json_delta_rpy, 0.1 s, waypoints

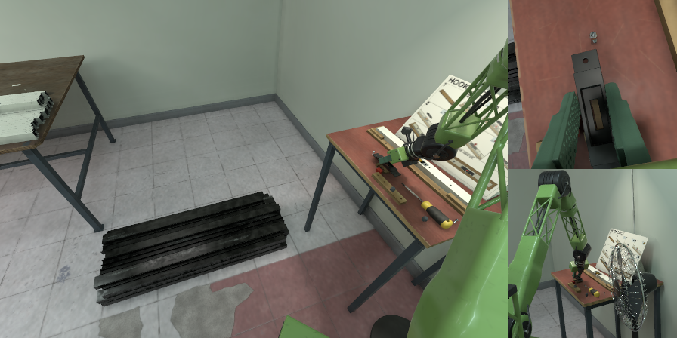R 857 66 880, 40 40 -82, 70 -71 0, 27. Camera 13 231 1519, 63 31 -71, 44 -90 0

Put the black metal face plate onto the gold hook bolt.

{"arm": {"position": {"x": 3.2, "y": -3.3, "z": 15.8}, "rotation": {"roll": -0.4, "pitch": -0.5, "yaw": -0.5}, "grip": 0.00}}
